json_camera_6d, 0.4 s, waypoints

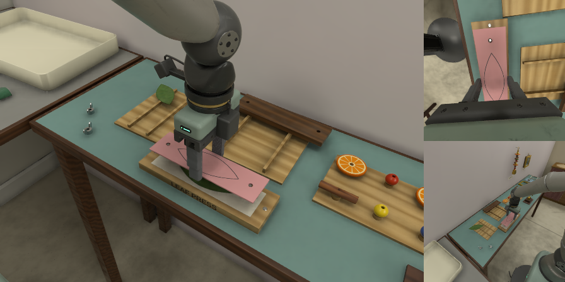R -8 33 554, -3 75 66, 55 -54 63, 57. Camera 455, 3 -75 -66
{"arm": {"position": [-0.008, 0.033, 0.554], "rotation": [-0.833, -0.384, 0.399, 0.553, -0.540, 0.635], "gripper": 0.057}}

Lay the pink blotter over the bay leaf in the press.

{"arm": {"position": [-0.008, 0.039, 0.560], "rotation": [-0.833, -0.384, 0.399, 0.553, -0.540, 0.635], "gripper": 0.052}}
